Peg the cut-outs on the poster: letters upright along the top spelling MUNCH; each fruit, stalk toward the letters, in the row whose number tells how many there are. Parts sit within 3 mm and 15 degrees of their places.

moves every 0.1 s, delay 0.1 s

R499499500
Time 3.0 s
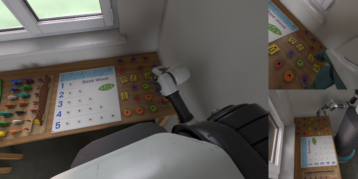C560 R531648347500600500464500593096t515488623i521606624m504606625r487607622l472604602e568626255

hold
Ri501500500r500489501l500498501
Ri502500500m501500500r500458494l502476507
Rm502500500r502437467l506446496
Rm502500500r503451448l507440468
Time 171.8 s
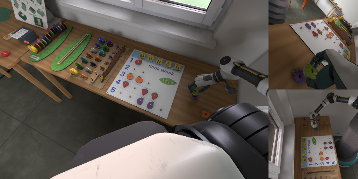C560 R590668346501600500401501517035t515521624i524573625m506571625r490541557l478541552e614578277

R437497532501515500500
R436498533500515500500r500502499
R436498533500514500500
R436498533500514500500
R437498533501514500500
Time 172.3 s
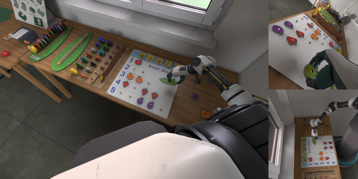C560 R559668362500600499409500540035t515521624i524573625m506571625r490543556l478542551e596604278

R437498534501514500500
R437498534501514499500
R437498533501514499500
R436500533500514499500
R437501533500514499500
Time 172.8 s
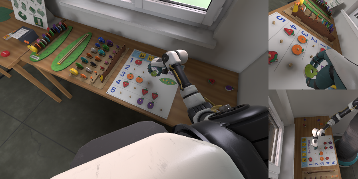C560 R528668379500600500421500561035t515521624i524573625m506571625r490543556l478542551e560620288

R441503531501512499500
R447506528501511500500
R457509522501509500500
R469510516501507499500
R481508509501505499500
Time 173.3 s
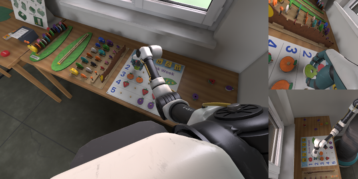C560 R504671392500600499433501574035t515521624i524573625m506571625r490543556l478542551e534617298

R492503504
hold
hold
hold
hold
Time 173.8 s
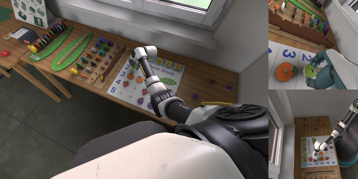C560 R502672394501600500435500576035t515521624i524573625m506571625r490543556l478542551e531616299

hold
R501499499
hold
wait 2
R499501498
R499504498
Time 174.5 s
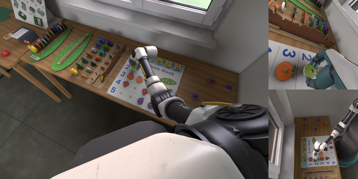C560 R503673394501600500435500576035t515521624i524573625m506571625r490543556l478542551e532616299

R499507498500500501500
R499507499
R499507499
R499507499t500512498i499493499m500495499
R499505499t500504500i500498500m500498500
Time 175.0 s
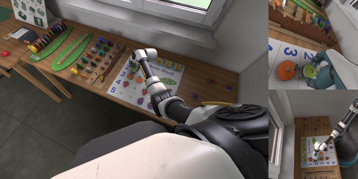C560 R502677394500600500435500576035t515521624i524573625m506571625r490543556l478542551e532615299

R500503499t500499500i500501500m500501500
Rt500497500i500503500m500503500
Rt500495500i500505500m500505500
Rt500495500i500505500m500506500r500498504l500499504
Rt500495500i500505500m500504500l500499503
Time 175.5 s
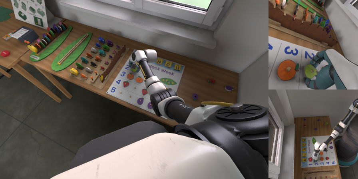C560 R502678394500600500435500576044t515517624i524578626m506576625r490542557l478541552e531615300

Ri500503500r500498507l501498505
R500495498t501497500m500501500r500500504l500500503
R500488498500500499500m500501500r500500504l500500503
R506480497500501499500t501500500i500498500l500500502
R516477495500504500500t500501500r500500502
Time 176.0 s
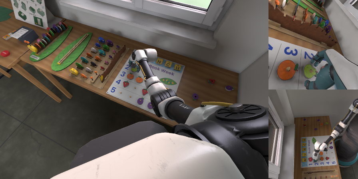C560 R503675393500600500435500576050t516514624i524580626m506578625r490541564l478540557e532616298

R533478491500507500500r500500502l500500501
R548481487500510500500i500499500l500500501
R560486484500512500500t499501500r500499501
R567492483500514500500
R569496483500514500500
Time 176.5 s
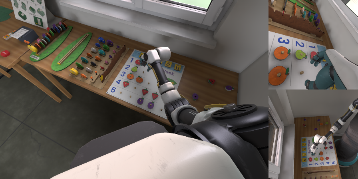C560 R527667388500600500449500586048t515515624i524578626m506578625r490540566l478540559e552621289

R569498482500515500500l501499501
R569498482500515500500
R569498482500514500500
R571498482500514499500
R569498482500514499500
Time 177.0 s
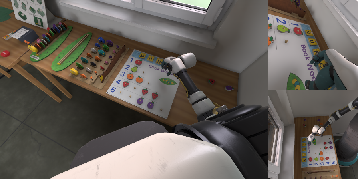C560 R562667379500600500472500596048t515515624i524578626m506578625r490540566l479539560e582615277

R569498482500515500500
R570498483500515500500
R571499482500515500500
R570499482500515500500
R569498483500515500500
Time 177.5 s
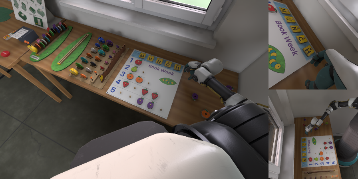C560 R597667371500600500497500600048t515515624i524578626m506578625r490540566l479539560e607594270

R569498483500515499500
R569499483500515499500
R569499482500514500500
R568500483500514500500
R568503482500515499500
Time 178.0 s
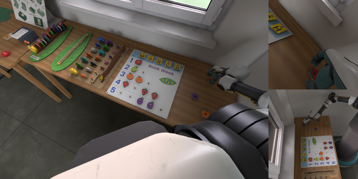C560 R632667363500600500522500598048t515515624i524578626m506578625r490540566l479539560e616576270

R564506482500514499500
R559507483500513499500
R547507487500510499500
R535507490499508499500
R520506493499505500500
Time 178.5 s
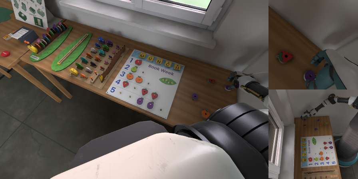C560 R659672356500600500541500591048t515515624i524578626m506578625r490540566l479539560e612583273

R507502496
hold
hold
hold
hold
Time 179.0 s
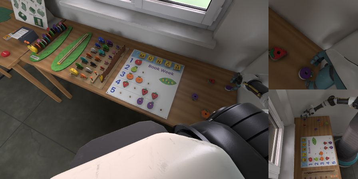C560 R662673355500600500543500590048t515515624i524578626m506578625r490540566l479539560e611585275

R496504499
R495511500
R494514500501500500500
R495512500t500505500i500494500m500495500
R497508499
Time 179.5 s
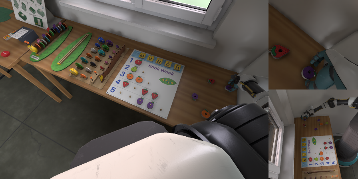C560 R661678355500600500542500591045t515516624i524577626m506577625r490540566l479539560e607590277

R497504499t500505500i500494500m500495500
R497500499t500504500i500494500m500495500
Ri500494500m500495500
R497500498t500505500i500494500m500495500
Rt501504499i500497499m500499499
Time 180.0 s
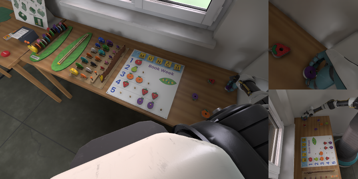C560 R661680356500600500542500591035t514519625i524569626m506570626r490540566l479539560e605592280

Rt501510498i499496498m500497498r500501498l500500499
Rt501517497i499493498m500495498r500500497l501500497
Rt501518496m500494498r500500497
R497495499500500499500i499493499r500500497l501500497
R498487499i499492498m499493498r500500497
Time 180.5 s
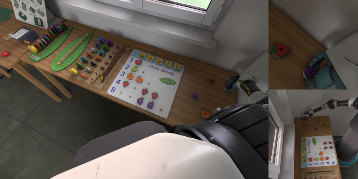C560 R661680356500600500542500591033t515521624i524568625m507569625r490540563l479539557e605592280

R494479504500498499500t501516497r500500497l500500498
R488475513500496500500i498491498r500500497l500500498
R477475524500494500500
R466475533500491500500r500501497l500501498
R455480536500490500500
